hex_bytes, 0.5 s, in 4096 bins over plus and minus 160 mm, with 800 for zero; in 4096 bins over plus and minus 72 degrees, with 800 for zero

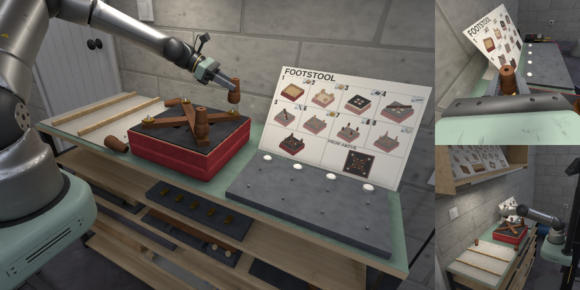R 55 238 796, 87 43 -23, -26 0 -97, 33. Base. Camera 457, 1 51 86, 100 -2 0

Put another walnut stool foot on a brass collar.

7CB80381A8018077F6C99800800800
